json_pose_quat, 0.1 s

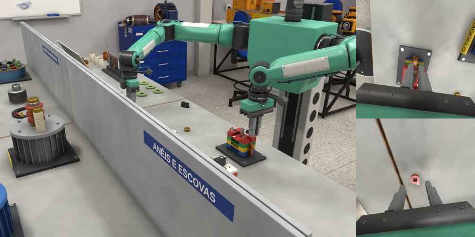R 634 -438 58, 1 1 -100, 25 97 1, 43. L 560 201 116, 1 0 -100, 98 -18 1, 11. Base. Camera 1447 793 622, -61 -68 -40, -74 67 1
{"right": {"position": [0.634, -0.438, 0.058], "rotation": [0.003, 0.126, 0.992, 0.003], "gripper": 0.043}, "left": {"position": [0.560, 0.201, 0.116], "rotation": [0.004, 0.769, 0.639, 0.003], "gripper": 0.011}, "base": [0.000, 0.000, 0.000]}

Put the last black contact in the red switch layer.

{"right": {"position": [0.634, -0.438, 0.045], "rotation": [0.002, 0.124, 0.992, 0.003]}, "left": {"position": [0.560, 0.199, 0.109], "gripper": 0.000}}
